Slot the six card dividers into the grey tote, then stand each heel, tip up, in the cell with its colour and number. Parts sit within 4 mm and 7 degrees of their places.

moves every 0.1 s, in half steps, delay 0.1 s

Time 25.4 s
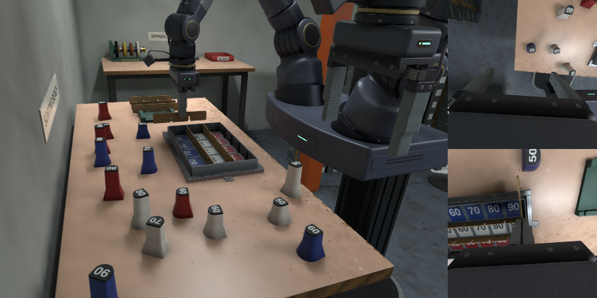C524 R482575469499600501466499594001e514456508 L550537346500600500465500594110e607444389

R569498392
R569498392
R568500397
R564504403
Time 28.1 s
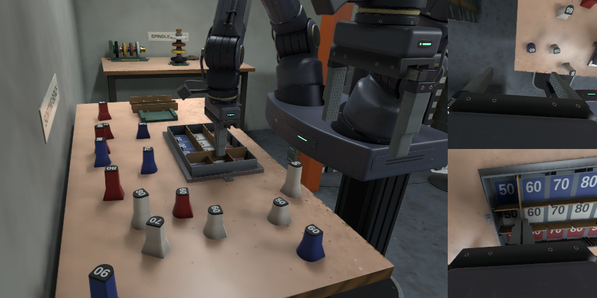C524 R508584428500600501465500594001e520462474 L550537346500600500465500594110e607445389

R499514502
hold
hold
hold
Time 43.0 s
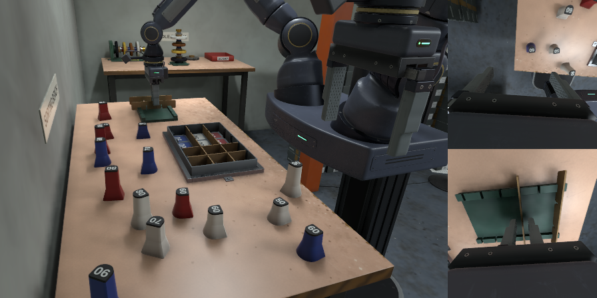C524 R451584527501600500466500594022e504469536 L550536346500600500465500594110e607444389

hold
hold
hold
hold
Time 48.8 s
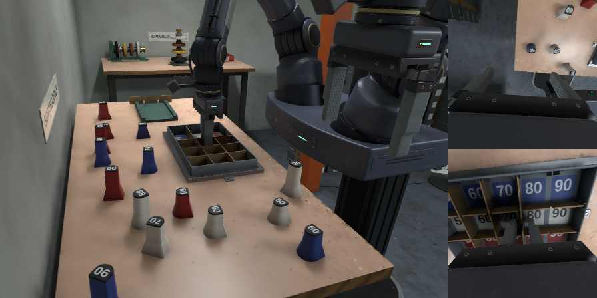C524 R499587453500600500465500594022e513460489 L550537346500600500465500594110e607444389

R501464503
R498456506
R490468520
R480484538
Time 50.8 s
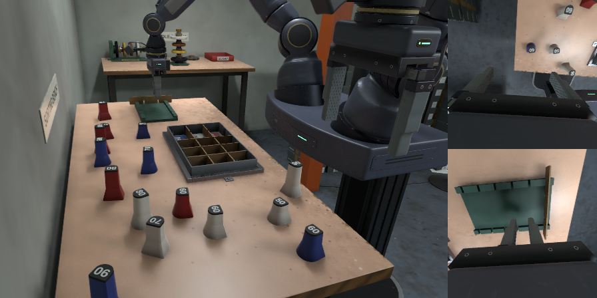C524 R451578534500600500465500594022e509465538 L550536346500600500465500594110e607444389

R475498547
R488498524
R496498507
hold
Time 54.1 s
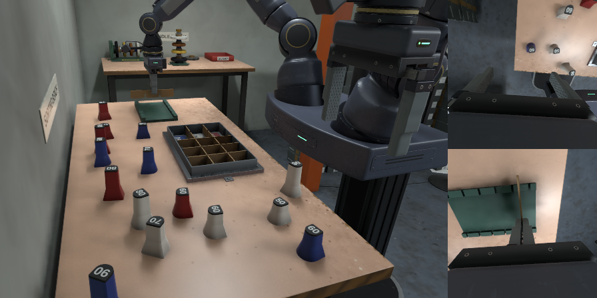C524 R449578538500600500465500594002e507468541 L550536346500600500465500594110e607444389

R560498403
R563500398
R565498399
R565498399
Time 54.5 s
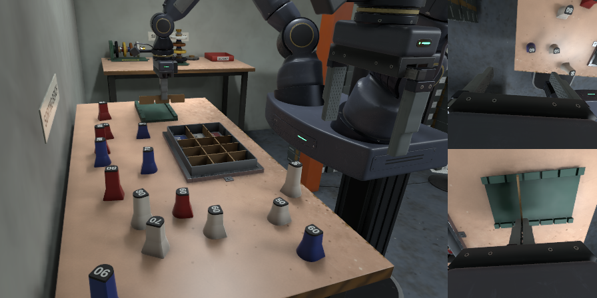C524 R462577517500600501465499594002e512461534 L550536346500600500465500594110e607445389

R562498402
R563498398
R566500397
R565500399
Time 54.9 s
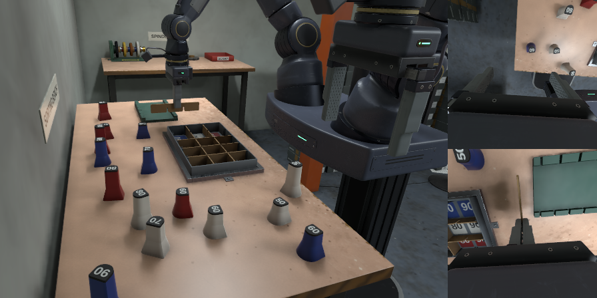C524 R477577492500600501465499594002e515456521 L550536346500600500465500594110e607445389

R562498402
R562498402
R557500411
R548500427
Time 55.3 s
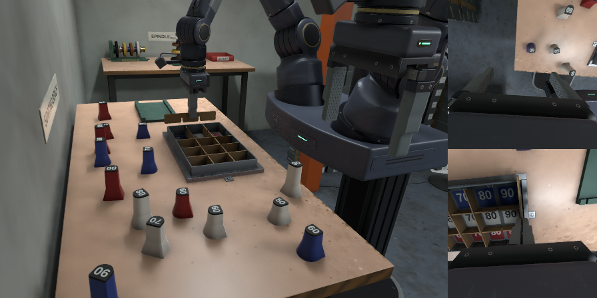C524 R489577474500600501465499594002e516454511 L550537346500600500465500594110e607445389

R531498453
R515498478
hold
hold
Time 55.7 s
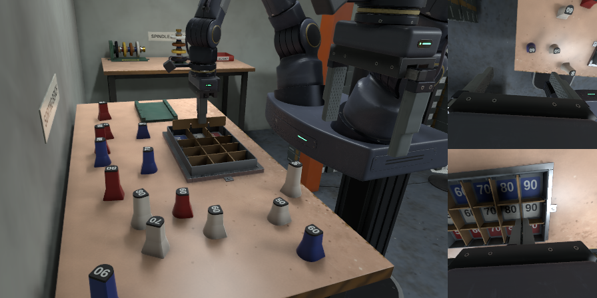C524 R495577465500600501465499594002e517454503 L550537346500600500465500594110e607445389

hold
hold
hold
R499500502
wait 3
R500502500
R500506500
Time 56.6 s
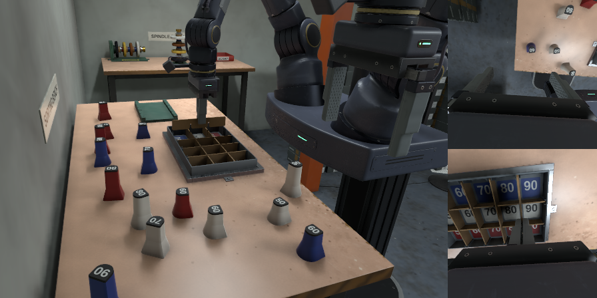C524 R495577465500600500465500594002e517454503 L550537346500600500465500594110e607445389

R500514500
R501518503
R501522503
R502524501
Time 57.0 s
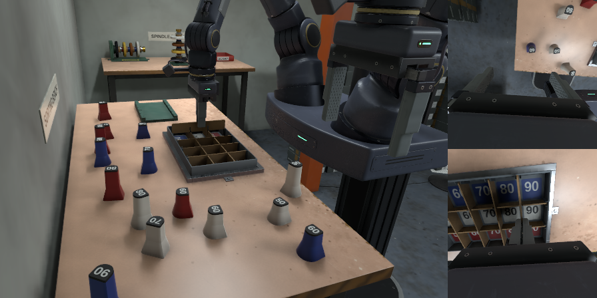C524 R494580465500600500465500594002e515456502 L550537346500600500465500594110e607445389

R501524503
R501524503
R501520503
R501514503
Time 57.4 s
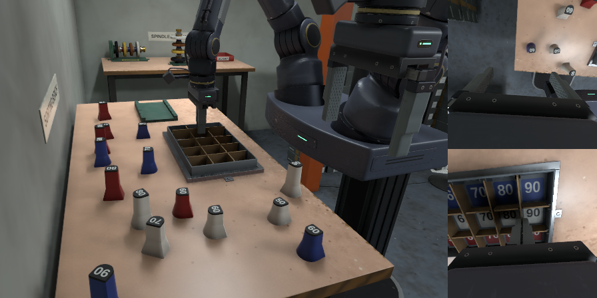C524 R494585465500600500466500594002e513458498 L550537346500600500465500594110e607445389

hold
hold
R501502503499500502520
hold
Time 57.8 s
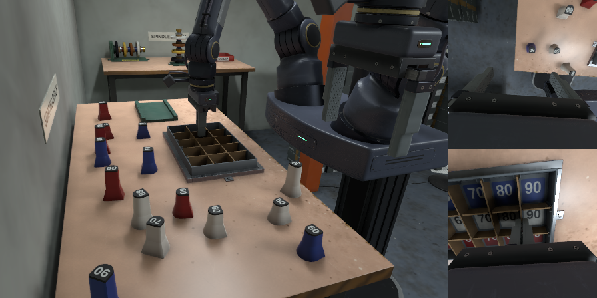C524 R494587465500600500465500594002e512459497 L550537346500600500465500594110e607445389

hold
hold
hold
hold
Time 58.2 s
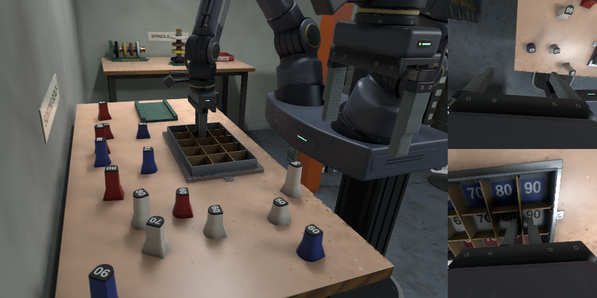C524 R494587465500600500465500594022e512459497 L550537346500600500465500594110e607445389

R500498500
R500490500
R502480501
R502458501
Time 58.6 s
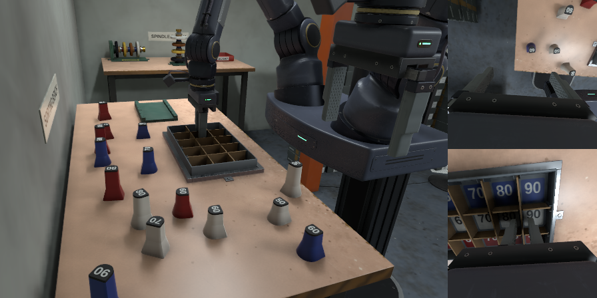C524 R494586465500600500465500594022e512459497 L550537346500600500465500594110e607445389

R496440499500500500521
R483438488500502500500
R463450476
R440470458
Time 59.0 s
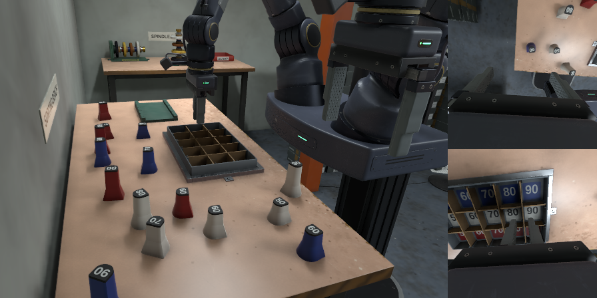C524 R490573462499600500466500594023e517454504 L550536346500600500465500594110e607445389

R419490443500502500500e456534474
R406498433500504500500e447548462
R406500433e451552455
R403498430500502500500e453558448
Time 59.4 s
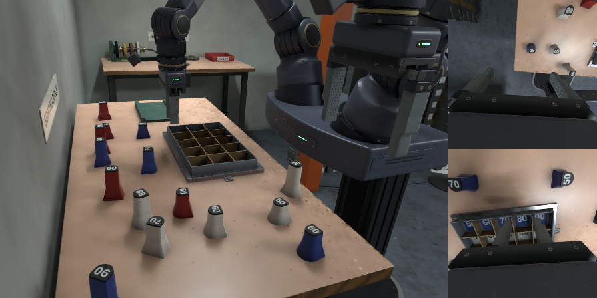C524 R474572450500600500468500595043e510460499 L550537346500600500465500594110e607444389

R402498432
R402498432497504501500
R405498435
R414498440499502502500
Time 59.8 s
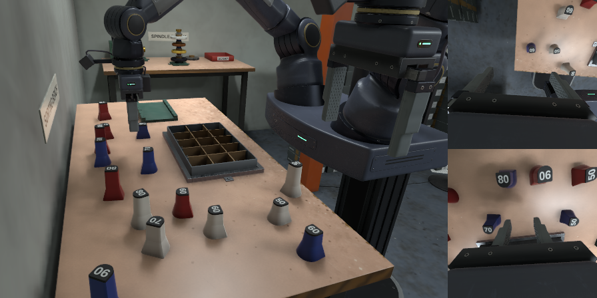C524 R453572435501600500470500595043e500474487 L550537346500600500465500594110e607445389

R426498448499502502500
R453498469
R475498486
R491496495
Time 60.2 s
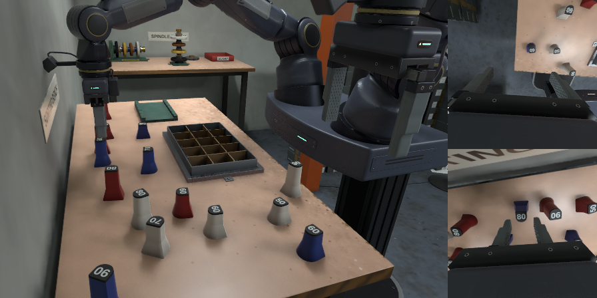C524 R440572425501600500471500596043e495490477 L550537346500600500465500594110e607445389

hold
hold
hold
R499508502500504500500
R499518502500506500500
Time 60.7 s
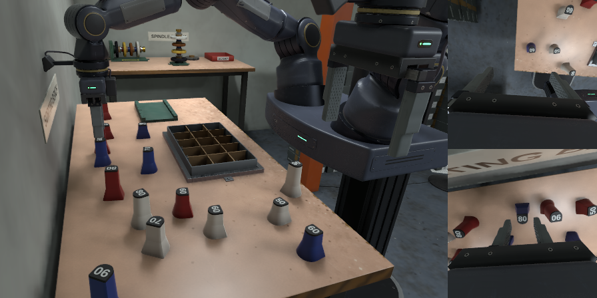C524 R439572424500600500471500596043e495491476 L550537346500600500465500594110e607445389

R499524502500506500500
R501524503
R501520503499502502500
R501514503499502502460
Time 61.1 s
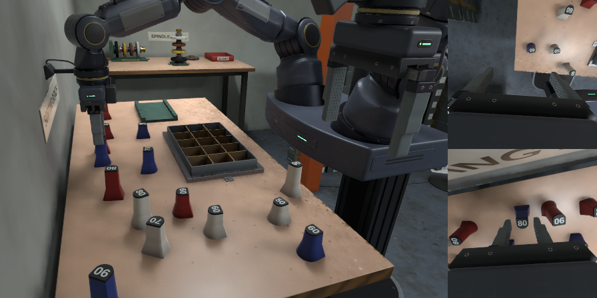C524 R439577424500600500475500597043e494494475 L550537346500600500465500594110e607445389

R501506503500500500460
R502500501500500500460
R502498501500500500461
hold
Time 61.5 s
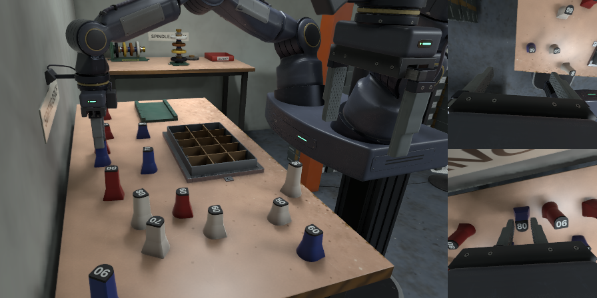C524 R439579424500600500475500597025e494494475 L550537346500600500465500594110e607445389

hold
R501496503
R501488503
R505478504
R519462512
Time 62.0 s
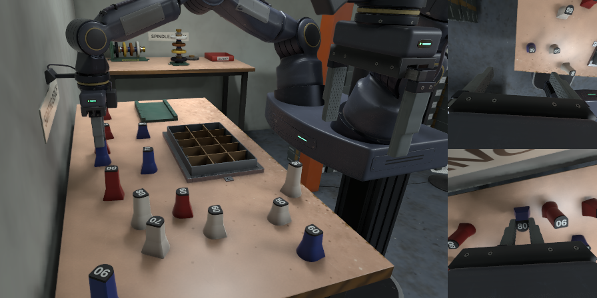C524 R439578425500600500475500597023e494494475 L550537346500600500465500594110e607445389

R537450524500498500500
R560458542500496500500
R583476557500494500500
R595490563500494500500
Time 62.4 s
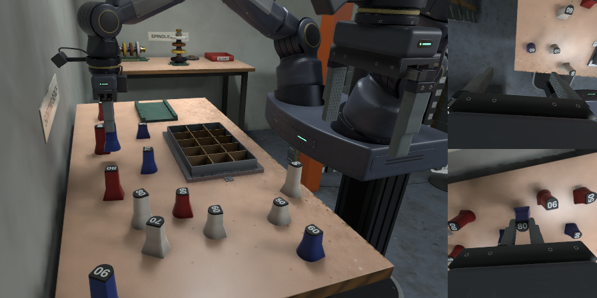C524 R446570429499600500474500596023e498481481 L550537346500600500465500594110e607445389

R599496565501494498500
R603498568501494498500
R603500568501494498500
R589500557501494498500
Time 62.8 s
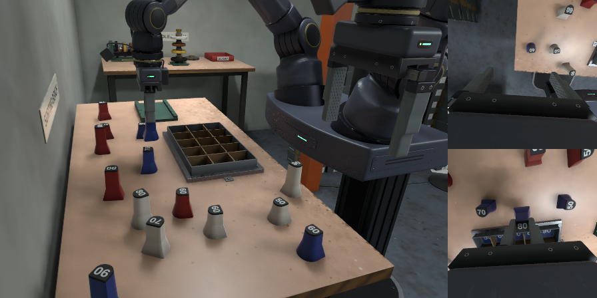C524 R470568445499600500469500595023e510461496 L550537346500600500465500594110e607445389

R575500549e527470540
R549500532501498498500e516482528
R524500518
R510498507
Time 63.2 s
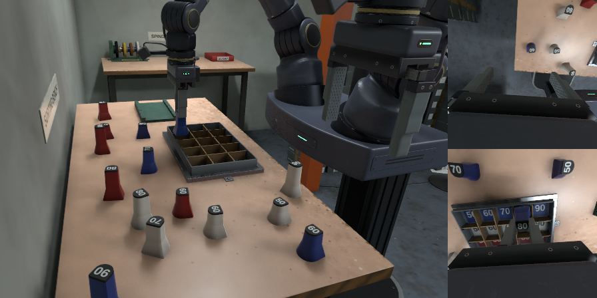C524 R482568453500600500466500594023e514456502 L550536346500600500465500594110e607444389

hold
hold
hold
R500504500500498500500
R498512499
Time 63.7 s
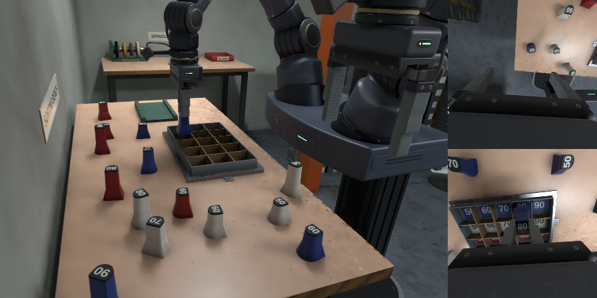C524 R484568454500600500466500594023e514456502 L550537346500600500465500594110e607445389

R498520499
R500528500
R502532501
R501530503
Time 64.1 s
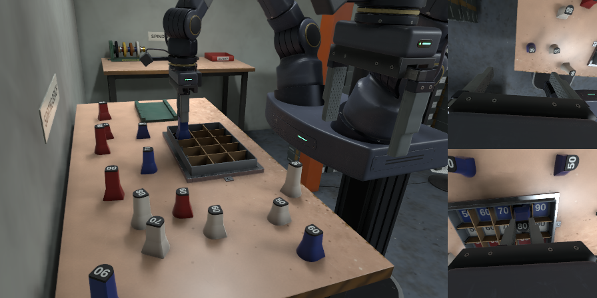C524 R483573454500600500465500594023e512458500 L550537346500600500465500594110e607445389

R501520503
R501512503499498502510
hold
R502502501500500500500
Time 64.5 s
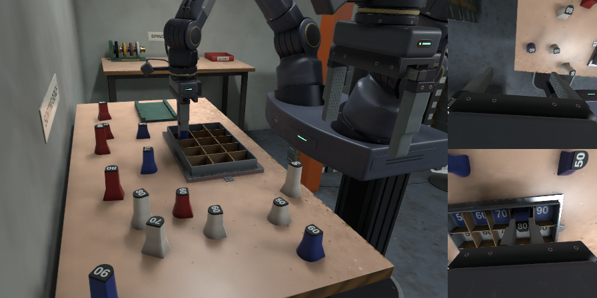C524 R483578454500600500465500594023e510460498 L550537346500600500465500594110e607444389

hold
R499500502
hold
R501496503
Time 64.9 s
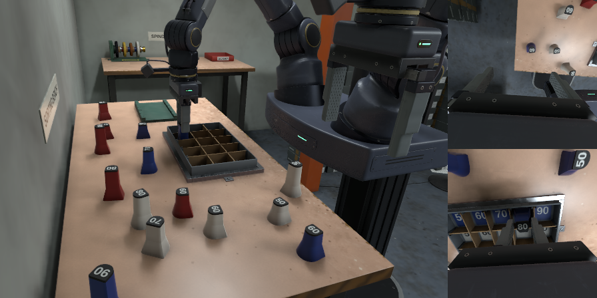C524 R483578454500600500465500594033e510460497 L550537346500600500465500594110e607445389

R502488501
R502478501
R500466500
R498458499500502500509
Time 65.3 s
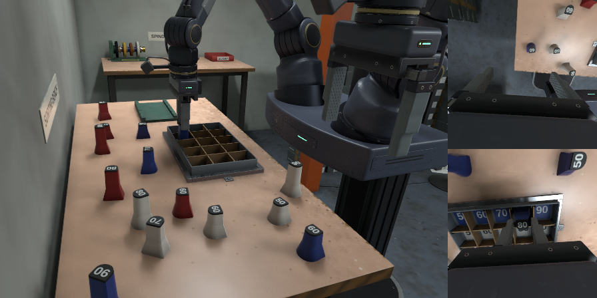C524 R483576454500600500465500594033e511459498 L550537346500600500465500594110e607445389

R486468498500514500500
R471486493500528500500
R447496488500546500500
R429498484500562500500
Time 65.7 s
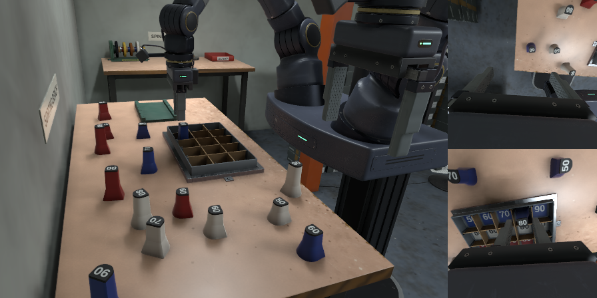C524 R480570453500600500475500597042e513457499 L550536346500600500465500594110e607445389

R416498480500572500500
R410498478499578502500
R408500478499580502500
R410500478499580502500
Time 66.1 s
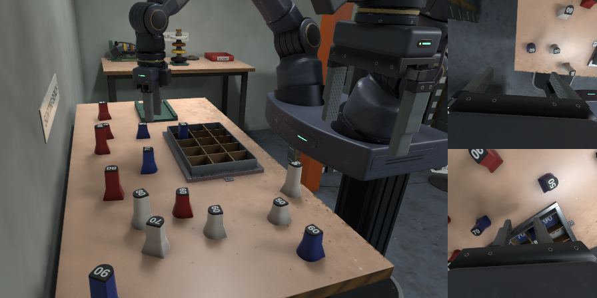C524 R463570448500600501526499597042e508464491 L550537346500600500465500594110e607445389

R412500479500578500500
R412498479500576500500
R422498482499568502500
R440498485499554502500
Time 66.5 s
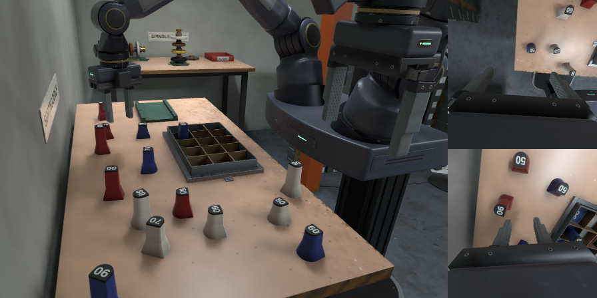C524 R443570443501600501576498565042e501476481 L550537346500600500465500594110e607445389

R461498492499536502500
R480498498499518502500
hold
hold
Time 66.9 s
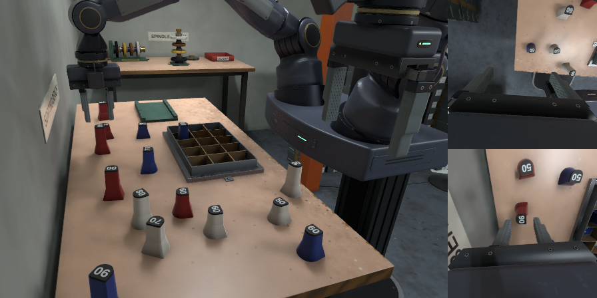C524 R434570441501600501591499541042e497484477 L550537346500600500465500594110e607445389

hold
R500508500498502499500
R500518500
R502524501500502500500
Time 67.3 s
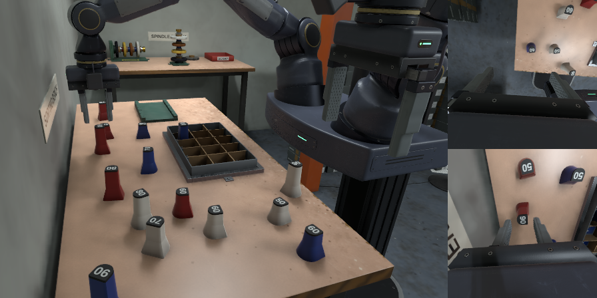C524 R433571440501600500592499539042e497485477 L550537346500600500465500594110e607445389

R504524501
R501520503
R499514502499500502460
R501506503499500502460
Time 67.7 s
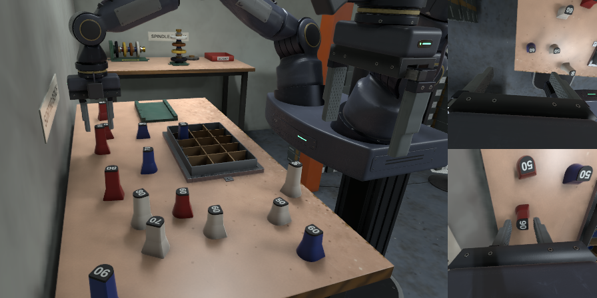C524 R433576440501600500592499539042e496487477 L550537346500600500465500594110e607445389

R501500503500500500460
hold
R502498501500500500462
hold
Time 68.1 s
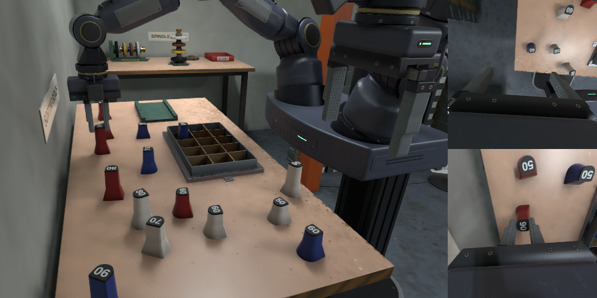C524 R433577440501600500592499539023e496488477 L550537346500600500465500594110e607445389

hold
R501490503
R503478503500498500500
R512460508500486500500
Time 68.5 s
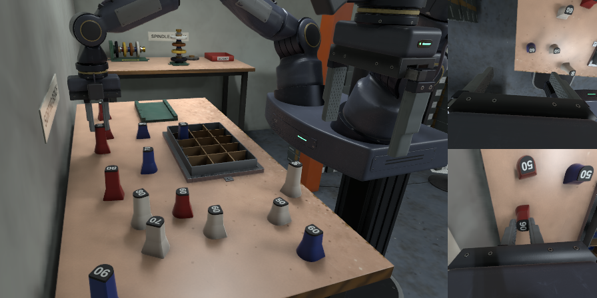C524 R433575440500600500592499539023e496487477 L550537346500600500465500594110e607445389

R526448512498470499500
R542458519498450499500
R554478527500434500500
R559492531500426500500e519450548
